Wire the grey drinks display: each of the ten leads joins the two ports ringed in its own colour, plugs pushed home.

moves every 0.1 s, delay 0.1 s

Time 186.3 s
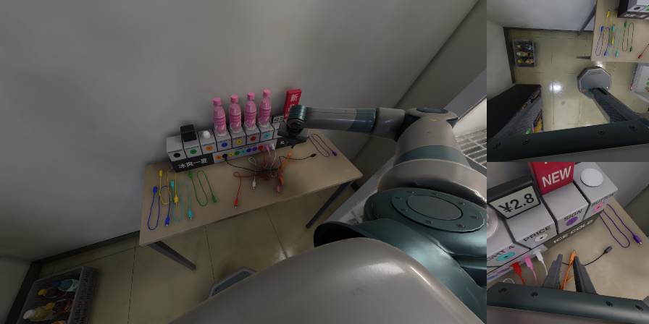C549 R558649407514591538593500464027e621569341 L353546255508599491588497548128e359491178 E473550

R507517501
R503511500500502500500
hold
hold
hold
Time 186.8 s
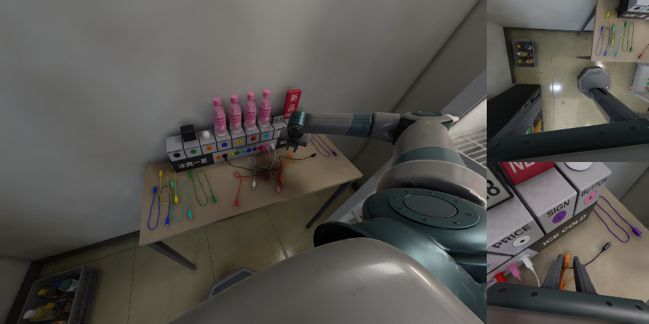C549 R563657408518592536589500455027e621571341 L353546255508599491588497548128e359491177 E473550

hold
R500505499498501501500
R500511499495502503500
R500520499493502504500
R500524500493502504500
R500523499495502503500
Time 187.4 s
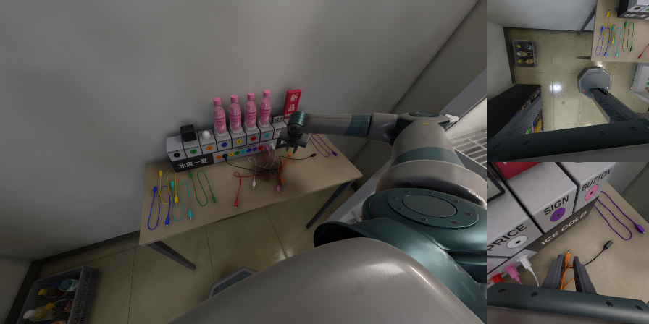C549 R563660408517593532588500453027e620572341 L353546255508599491588497548128e359491178 E473550

R500517499
R500510499
R500505499500500500500
hold
hold
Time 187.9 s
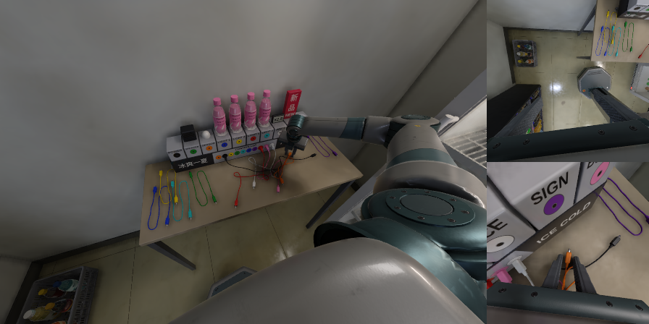C549 R563667408515595527588500452027e618575342 L353546255508599491588497548128e359491177 E473550

hold
R500499499500500500473
hold
hold
hold
hold
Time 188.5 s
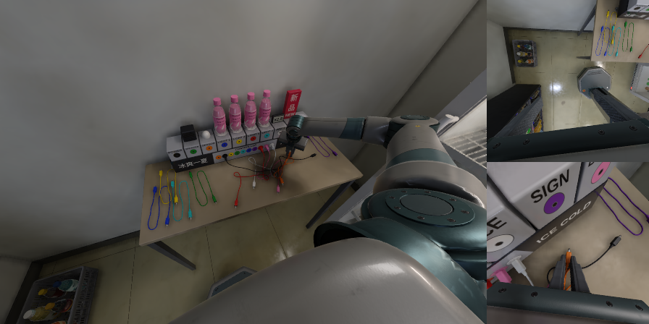C549 R563668408515595527588500452012e618575342 L353546255508599491588497548128e359491177 E473550

hold
R500489498501498500500
R499477496501496499500
R499460493502494499500
R498448490503492498500
R497440489504491498500
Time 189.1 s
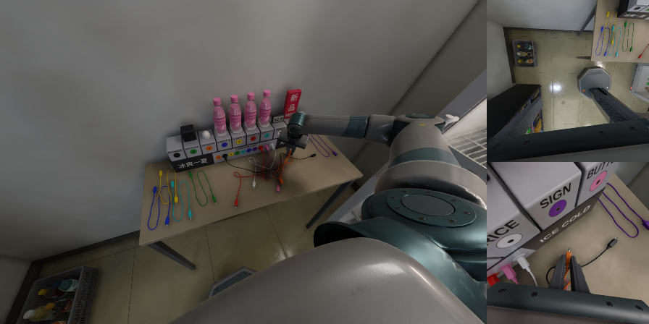C549 R562664407515595528589500454012e620573341 L353546255508599491588497548128e359491177 E473550

R495437487504490498500e515474492
R491437485504488499500
R486440482503486499500
R476446477503483499500
R466454472502480499500
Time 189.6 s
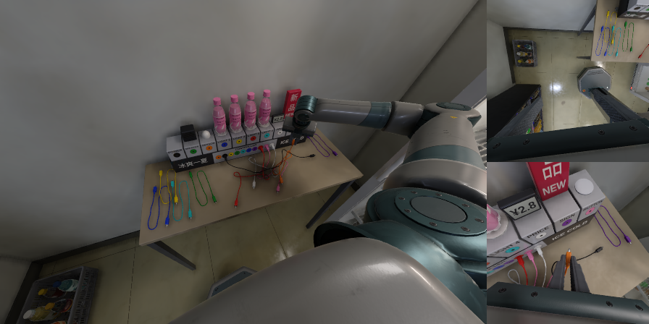C549 R560637402511592536595500469012e626562337 L353546255508599491588497548128e359491178 E473550

R457468468502478499500
R450480466501477500500
R445491464500477500500
R443498464500477500500
R442503465500479500500e471512524
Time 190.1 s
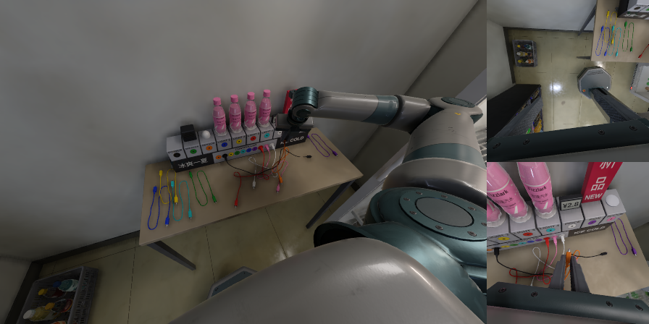C549 R542624389500591541600500499012e624561340 L353546255508599491588497548128e359491178 E473550

R442506467500481500500e465512527
R441509470500484501500
R441512473500487501500
R441515476499490501500
R441518478499493500500
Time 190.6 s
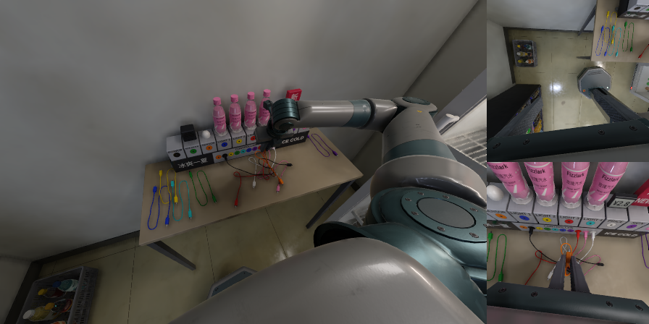C549 R518626376490591540597500525012e610567350 L353546255508599491588497548128e359491178 E473550

R441521481500496500500
R441523483e436525523
R442525485
R443525488
R444527493
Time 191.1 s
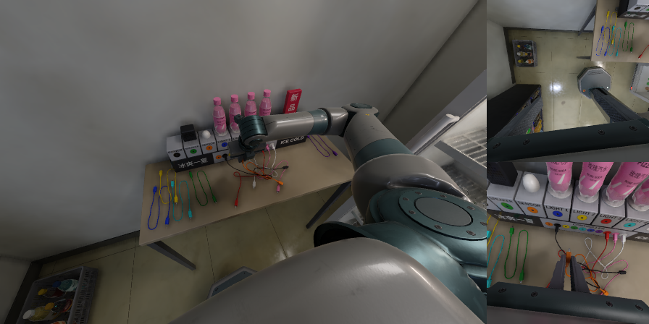C549 R494635369488591539595499531012e585577360 L353546255508599491588497548128e359491177 E473550

R446529500
R456531515
R466532530
R478530541e485508499
R486529542e491505499
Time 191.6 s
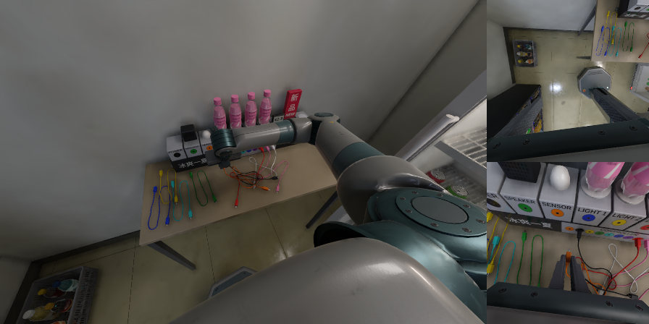C549 R473648371488592538595499531012e565587362 L353546255509599491588497548128e360491177 E473550

R491523535
R494517526
R497509516
R499504509
hold
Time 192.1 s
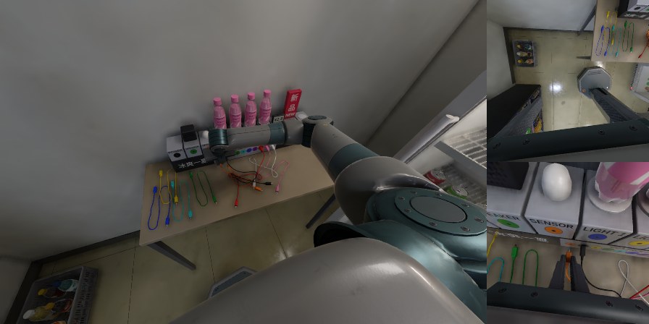C549 R468658384488591538595500531012e561589362 L353546255509599491588497548128e360491177 E473550

hold
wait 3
R502500500
hold
R503499500
R502499500
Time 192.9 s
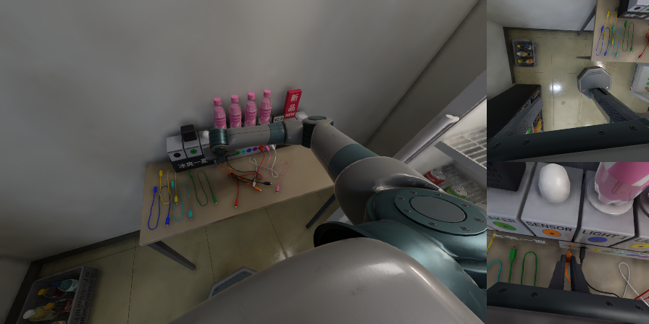C549 R468658385487591539595500531012e561589362 L353546255509599491588497548128e360491177 E473550

hold
hold
R501499501
R501499503
R500499504
R500499505
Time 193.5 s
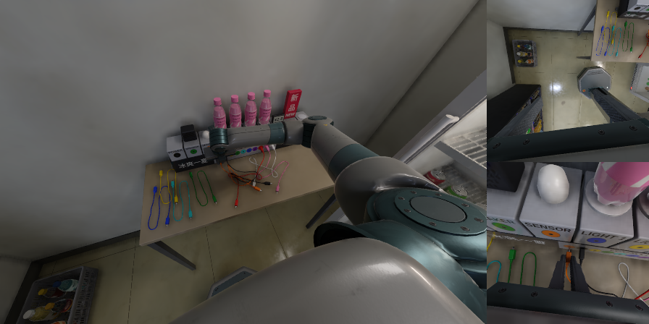C549 R468658386487591539595500531012e562589362 L353546255509599491588497548128e360491177 E473550

R499499507
R498499509
R498498512
R498498513
R498498514
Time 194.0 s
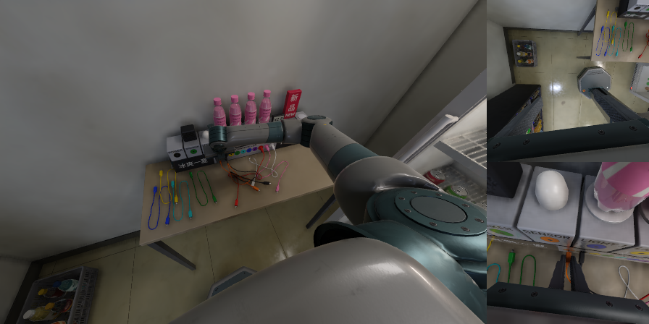C549 R467658389488592537595500532012e560589362 L353546255509599491588497548128e359491178 E473550

R498499513
hold
hold
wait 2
R500499505
R502499500
